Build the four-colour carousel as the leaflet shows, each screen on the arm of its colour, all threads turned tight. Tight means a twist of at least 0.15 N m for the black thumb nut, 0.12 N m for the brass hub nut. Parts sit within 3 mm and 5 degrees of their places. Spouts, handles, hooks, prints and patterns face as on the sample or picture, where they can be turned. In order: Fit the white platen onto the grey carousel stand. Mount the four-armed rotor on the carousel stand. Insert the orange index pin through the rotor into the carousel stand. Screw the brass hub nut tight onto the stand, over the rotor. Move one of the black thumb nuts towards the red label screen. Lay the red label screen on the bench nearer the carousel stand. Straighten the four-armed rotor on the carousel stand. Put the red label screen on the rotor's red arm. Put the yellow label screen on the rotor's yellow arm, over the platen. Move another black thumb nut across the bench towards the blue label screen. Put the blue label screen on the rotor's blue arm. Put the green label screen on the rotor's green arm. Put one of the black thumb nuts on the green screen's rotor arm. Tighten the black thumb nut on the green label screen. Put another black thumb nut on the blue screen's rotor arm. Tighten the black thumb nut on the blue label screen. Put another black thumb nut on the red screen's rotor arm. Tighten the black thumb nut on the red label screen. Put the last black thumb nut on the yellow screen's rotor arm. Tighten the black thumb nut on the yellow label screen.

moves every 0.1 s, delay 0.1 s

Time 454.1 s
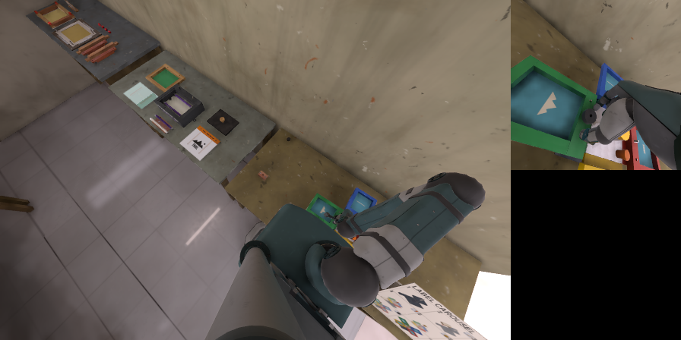C568 R612742275497599490577509563029t515516625i515577626m506544574e623605278

R496500490500502500500
R514500478500509500500
R514500492500505500500
R504500513500497500500
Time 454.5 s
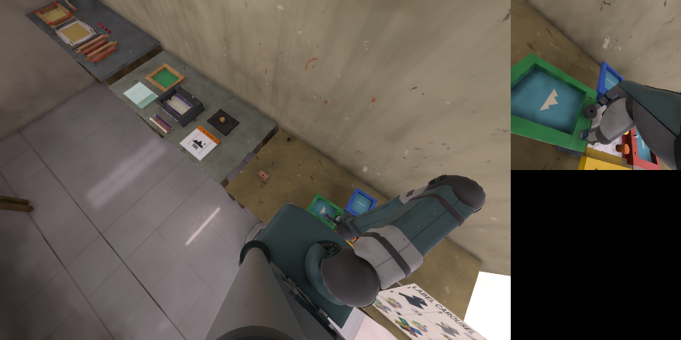C568 R612742272497599490580509559030t515516625i515578626m506544574e624606277

R489500518500493500500
R482500509500494500500
R497500490500502500500
R514500478500510500500
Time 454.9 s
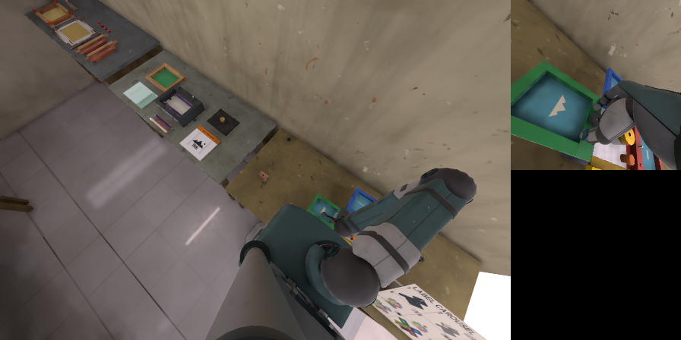C568 R609741275497599489575509565029t515516625i515577626m506544574e621606280

R514500492500505500500
R505500512500497500500
R500500515
hold
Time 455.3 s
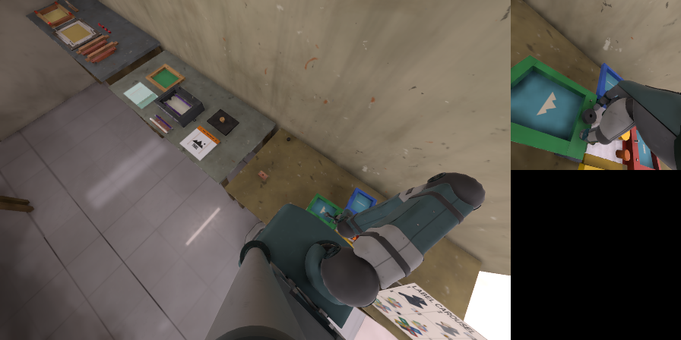C568 R612742275497599490578509562029t515516625i515577626m506544574e623605278

R501499500500499500500
hold
R500500500500500500500
R497500501500500500500
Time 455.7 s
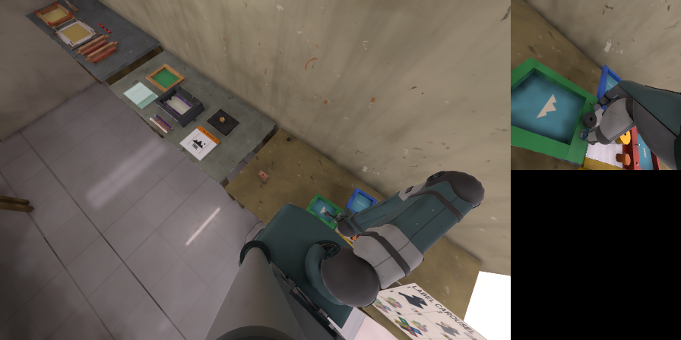C568 R613741276497599490577509563029t515516625i515577626m506544574e622604279

R489500503500497500500
R484499501500496500500
R497499489500503500500
R512500479500510500500
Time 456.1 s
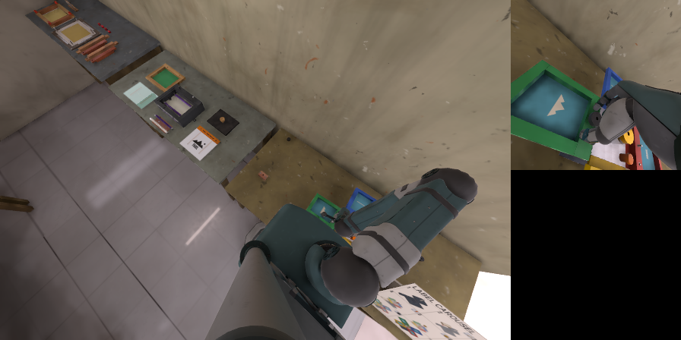C568 R609741275497599490576509565029t515516625i515577626m506544574e621605281

R514500492500505500500
R504500511500497500500
R490500517500493500500
R482500510500494499500
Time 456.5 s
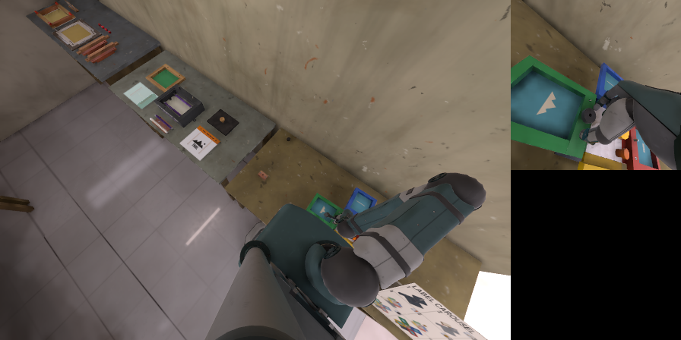C568 R612741275497599490578509562029t515516625i515577626m506544574e623605278

R496500491500502500500
R514500478500510500500
R515500492500505500500
R504500512500497500500
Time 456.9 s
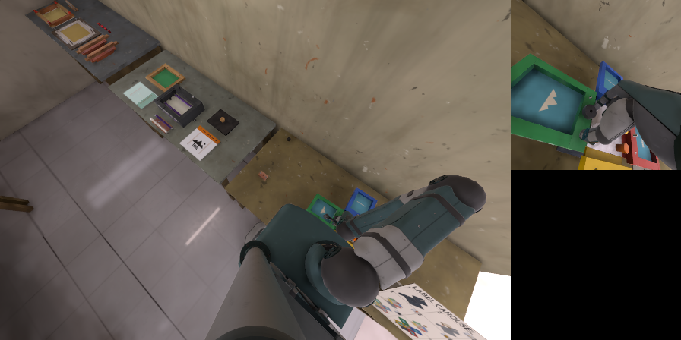C568 R612741271496599490581508558030t515516625i515578626m506544574e624606276

R489500517500493500500
R482500509500493500500
R496500490500502500500
R514500478500510500500
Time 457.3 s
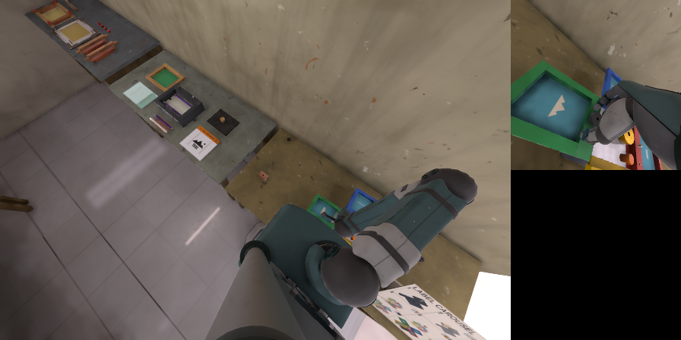C568 R609741275498599490576509565029t515516625i515577626m506544574e621606280

R514500492500505500500
R504500513500496500500
R489500518500493500500
R482500509500494500500
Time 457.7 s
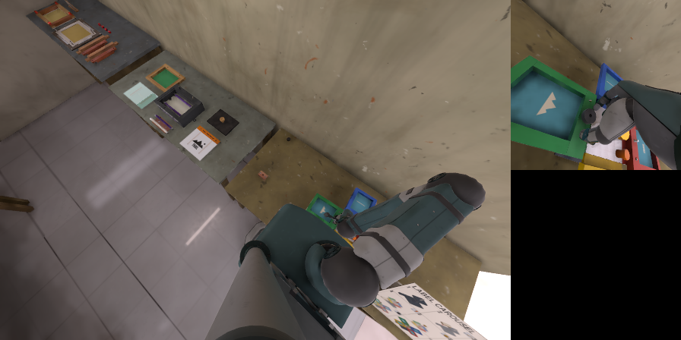C568 R612741275497599490578508562029t515516625i515577626m506544574e623605278

R496500490500502500500
R514500478500510500500
R514500492500505500500
R504500512500497500500
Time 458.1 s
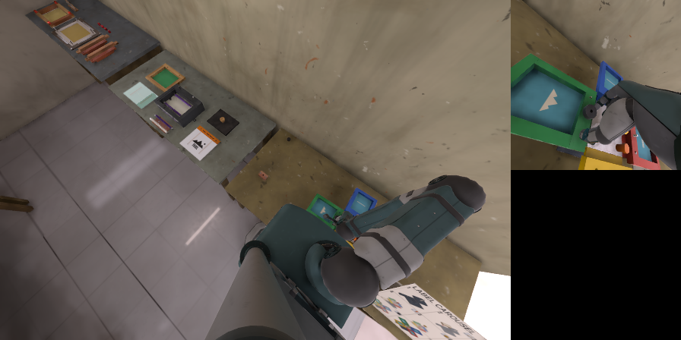C568 R612741271496599490581509559030t515516625i515578626m506544574e624606276

R489500517500493500500
R482500509500494500500
R497500490500502500500
R514500478500509500500
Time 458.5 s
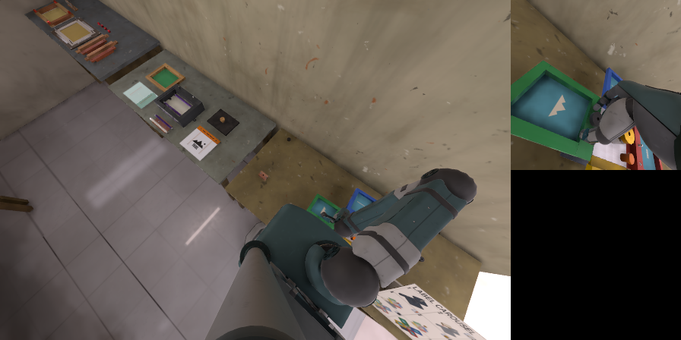C568 R609741275497599490576509565029t515516625i515577626m506544574e621606280

R514500492500505500500
R504500513500497500500
R489500518500493500500
R482500509500494500500
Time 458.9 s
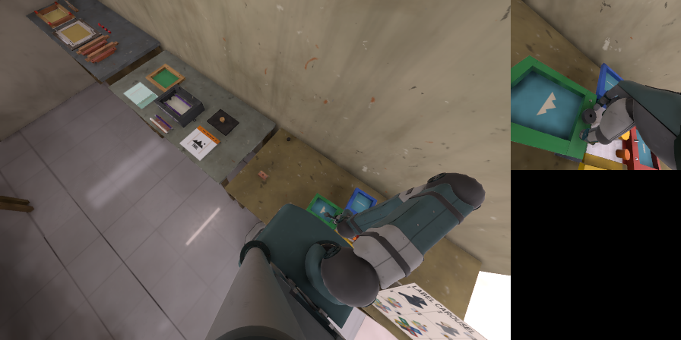C568 R612742275497599490578508562029t515516625i515577626m506544574e623605278

R497500490500502500500
R514500478500509500500
R514500492500505500500
R504499512500497500500
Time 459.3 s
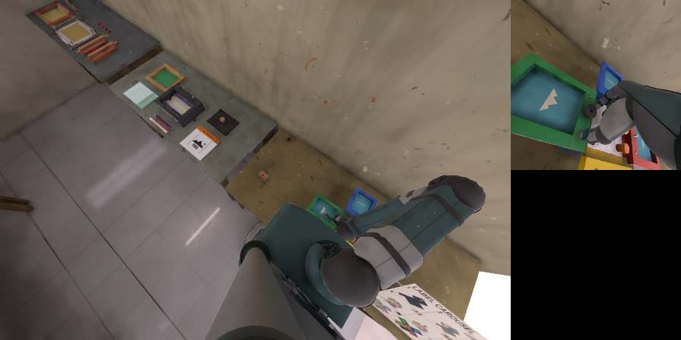C568 R612742271496599490580509559030t515516625i515578626m506544574e624606276

R489499517500493500500
R482500509500494500500
R497500490500502500500
R514500478500509500500
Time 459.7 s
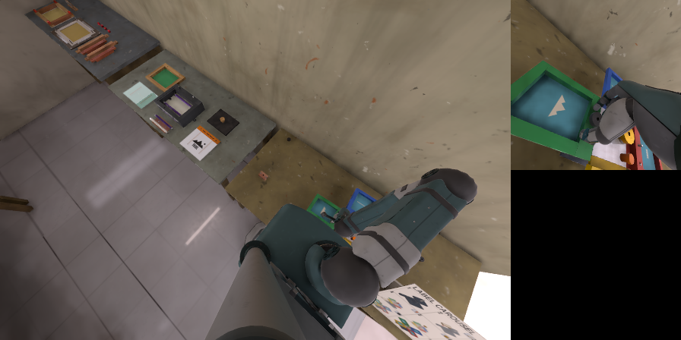C568 R609741275497599490576509565029t515516625i515577626m506544574e621606280

R514500492500505500500
R504500513500497500500
R489500518500493500500
R482500509500494500500
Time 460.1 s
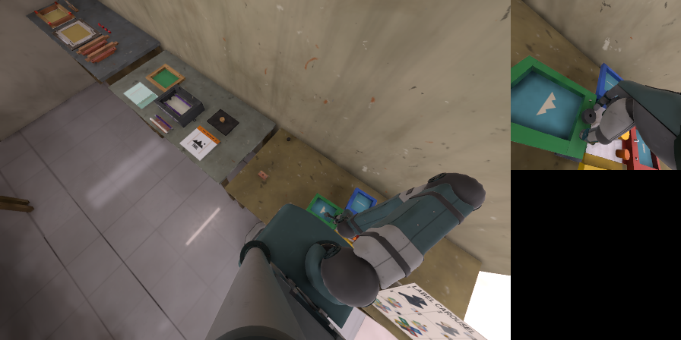C568 R612741275497599490578509562029t515516625i515577626m506544574e623605277

R496500490500502500500
R514500478500509500500
R514500492500505500500
R504500512500497500500
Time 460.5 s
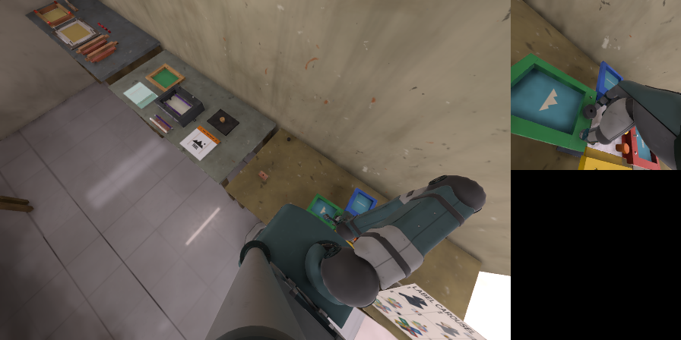C568 R612742271496599490580509559030t515516625i515578626m506544574e624606276

R489500517500493500500
R482500509500494500500
R496500490500502500500
R514500478500509500500
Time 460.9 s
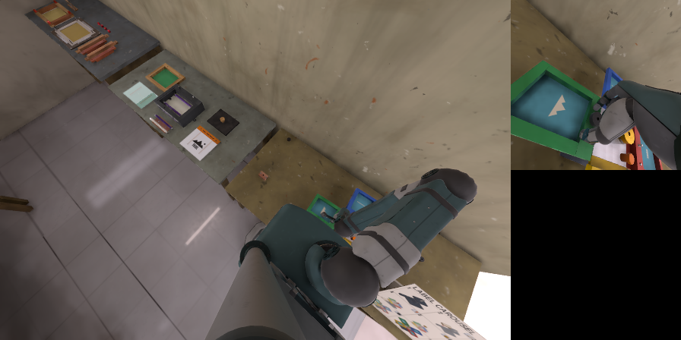C568 R610741274497599490577508563030t515516625i515578626m506544574e622606279

R514500492500505500500
R504500513500497500500
R490500518500493500500
R482500509500494500500
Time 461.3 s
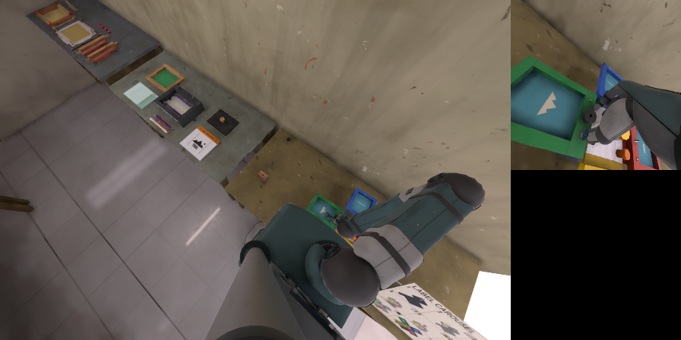C568 R612742275497599490578509562029t515516625i515577626m506544574e623605278

R496500490500502500500
R514500478500509500500
R514500492500505500500
R506500512500497500500
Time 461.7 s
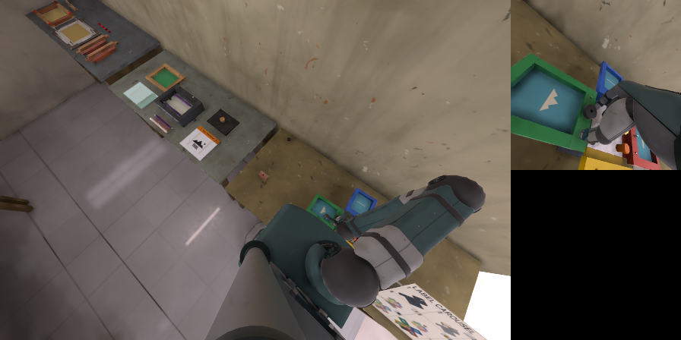C568 R612742271496599490580509559030t515516625i515578626m506544574e624606277

R500500515
hold
hold
hold
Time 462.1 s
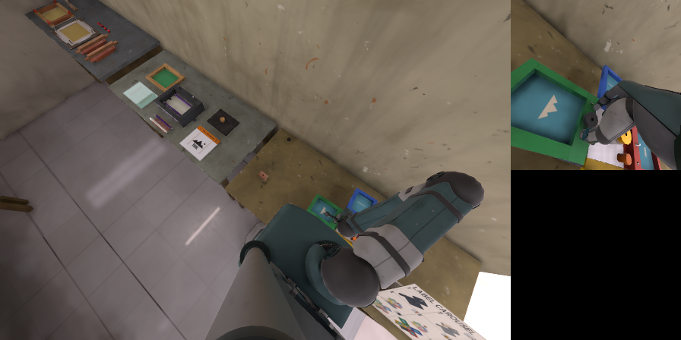C568 R613742275497599490578509562029t515516625i515577626m506544574e623605278

hold
hold
R489499502500496500500
R482498501500495500500
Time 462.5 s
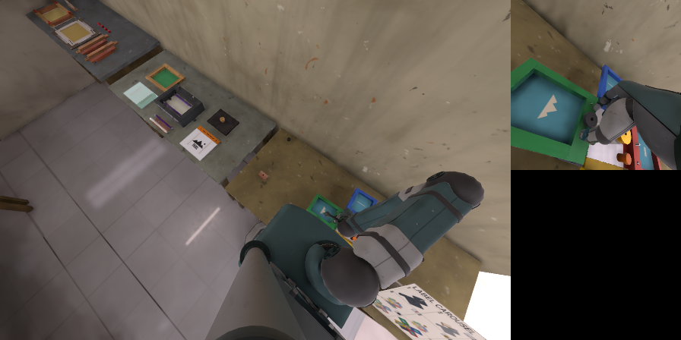C568 R612742275497599490578508562029t515516625i515577626m506544574e623605278

R495499489500502500500
R512500479500510500500
R514500492500505500500
R505500511500497500500
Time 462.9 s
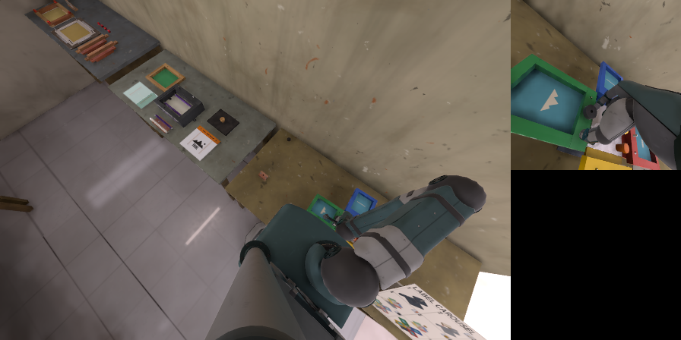C568 R612741272497599490580508559030t515516625i515578626m506544574e624605276

R490500517500493500500
R482500509499494500500
R496500490500502500500
R514500478500510500500
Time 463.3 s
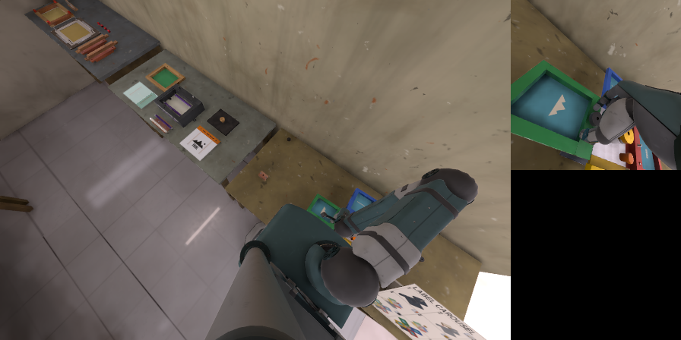C568 R609741275497599489576509565029t515516625i515577626m506544574e622605280

R515500492500505500500
R504500512500497500500
R489500517500493500500
R482500509500494500500
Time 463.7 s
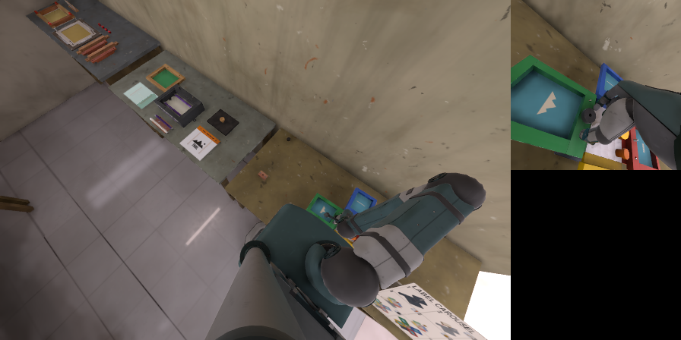C568 R612741275497599490578509562029t515516625i515577626m506544574e623605277

R496500490500502500500
R514500478500509500500
R515500492500505500500
R504500512500497500500
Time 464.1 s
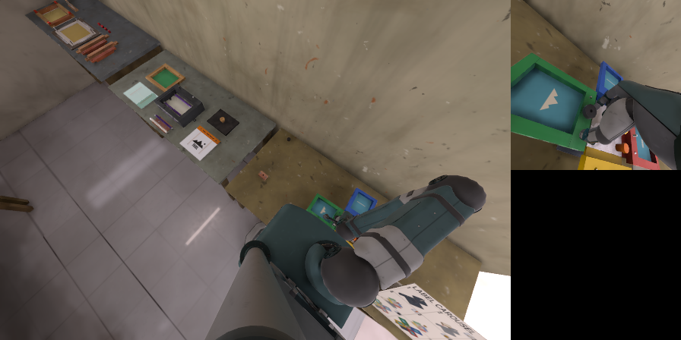C568 R612741271497599490580509559030t515516625i515578626m506544574e624606276

R489500517500493500500
R482500509500494500500
R496500490500502500500
R514500478500510500500
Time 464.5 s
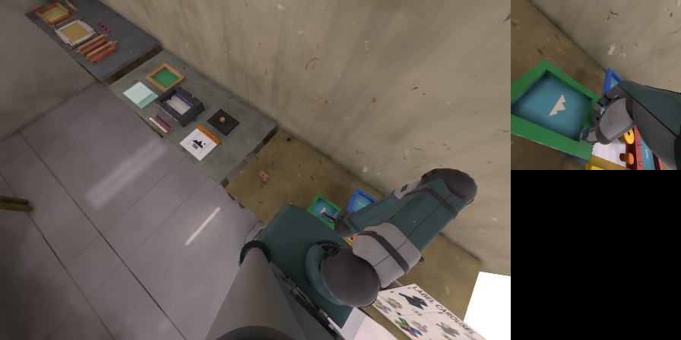C568 R609741275497599490576509565029t515516625i515577626m506544574e621606280

R515500492500506500500
R506500511500497500500
R500500515
hold
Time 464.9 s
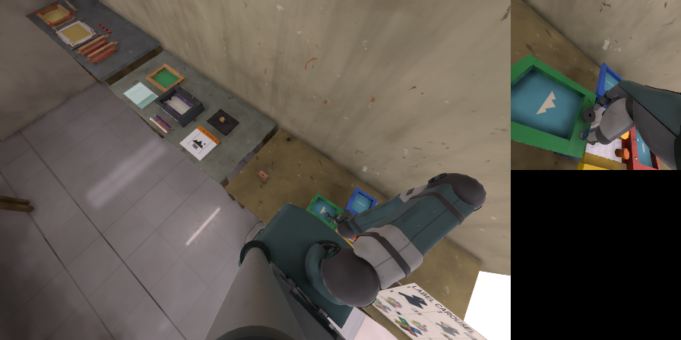C568 R612741275497599490578509562029t515516625i515577626m506544574e623605277

hold
hold
hold
hold
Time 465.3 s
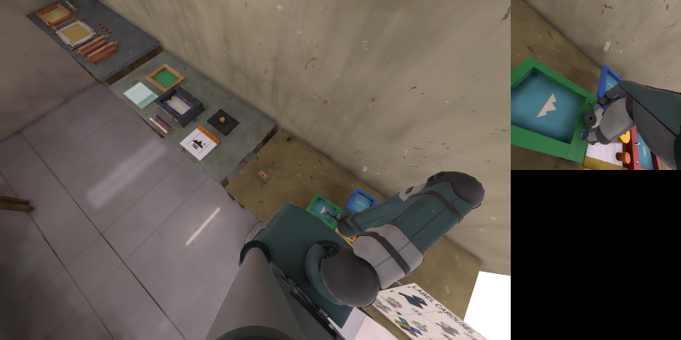C568 R613741275497599490578509562029t515516625i515577626m506544574e622605278

R489500502500496500500
R482500501500495500500
R495500489500502500500
R512500479500510500500
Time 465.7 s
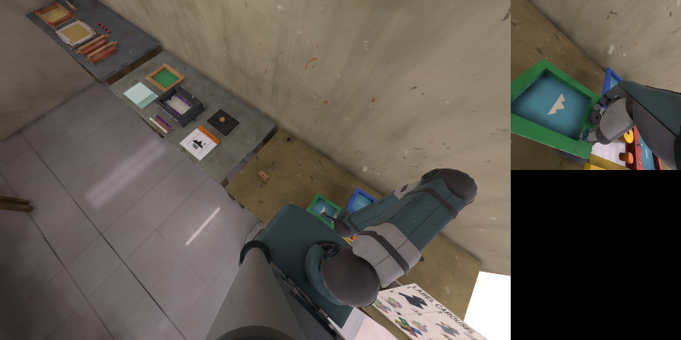C568 R608741275498599490576509565029t515516625i515577626m506544574e621606281

R514500492500505501500
R505500511500497500500
R490500517500492500500
R482500509499494500500
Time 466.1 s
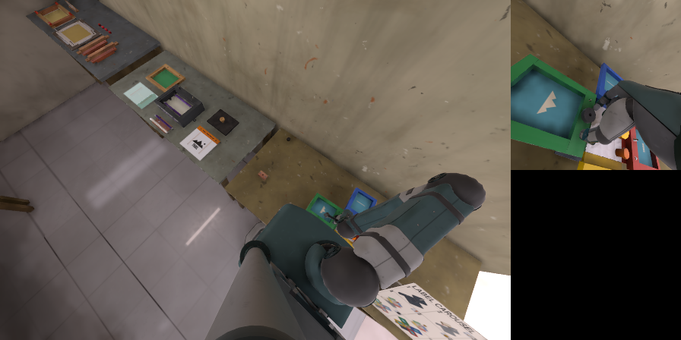C568 R612741275497599490578508562029t515516625i515577626m506544574e623605278

R496500490500502500500
R514500478500510500500
R515500492500505500500
R504500512500497500500
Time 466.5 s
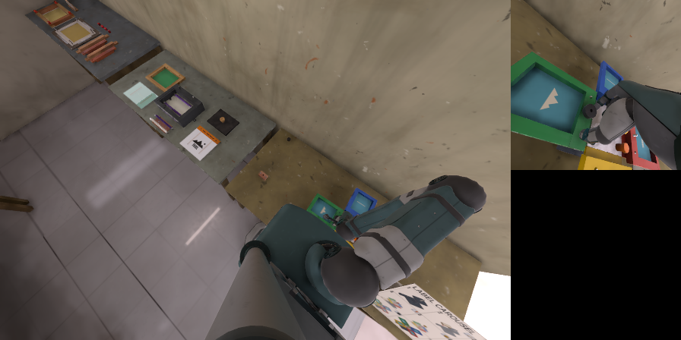C568 R612741271496599490580509559030t515516625i515578626m506544574e624606276

R489500517500493500500
R482500509500494500500
R496500490500502500500
R514500478500510500500
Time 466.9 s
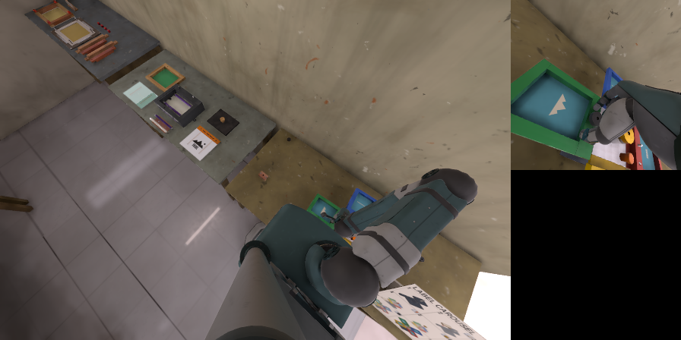C568 R609741274497599489577509563030t515516625i516578626m506544574e622606279

R515500492500505500500
R504500512500497500500
R489500517500493500500
R482500509500494500500
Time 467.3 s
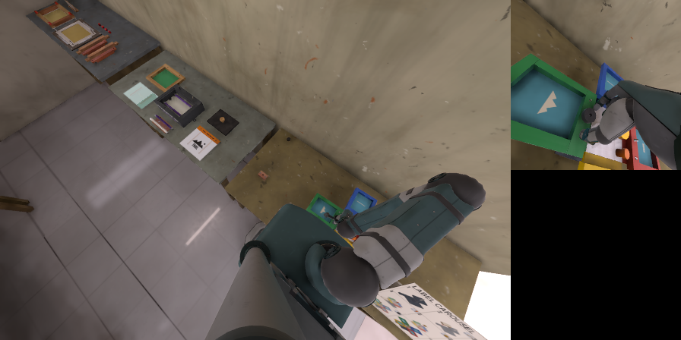C568 R612741275497599490578509562029t515516625i515577626m506544574e623605278

R496500490500502500500
R514500478500510500500
R515500492500505500500
R505500512500497500500
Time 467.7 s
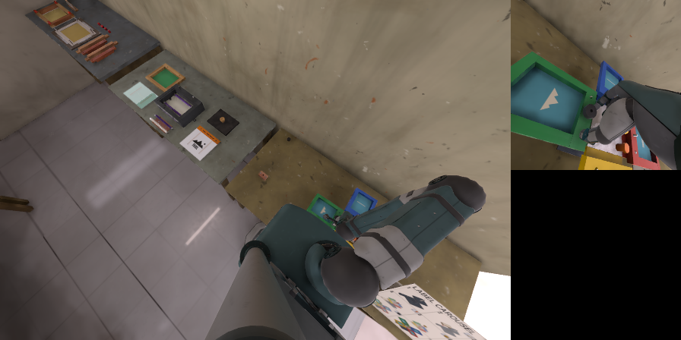C568 R612741271496599490580509559030t515516625i515578626m506544574e624606276

R489500517500493500500
R482500508500494500500
R496500489500502500500
R513500478500509500500
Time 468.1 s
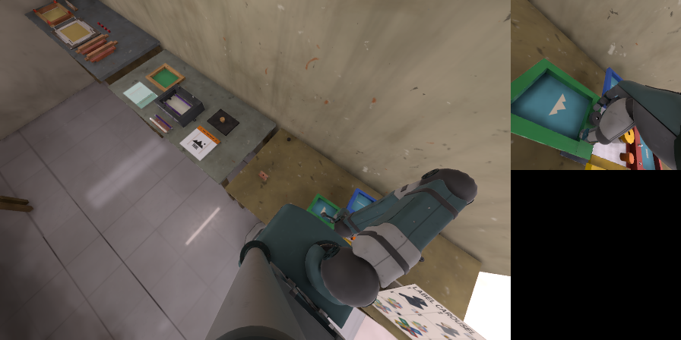C568 R609741275497599489576509565029t515516625i515577626m506544574e621606280

R514500492500505500500
R505500512500497500500
R490500517500493500500
R482500509500494500500
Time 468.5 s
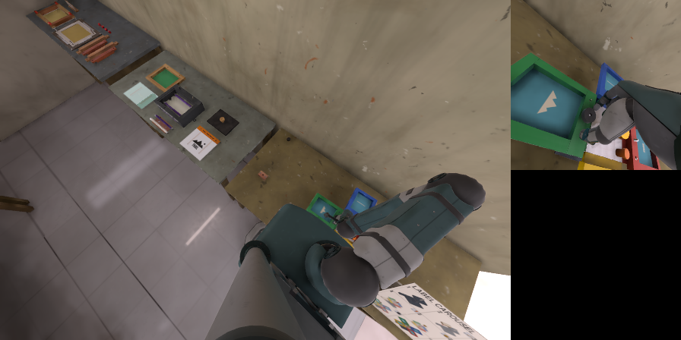C568 R612742275497599490578509562029t515516625i515577626m506544574e623605277

R496500490500502500500
R514500478500510500500
R515500492500505500500
R504500512500497500500
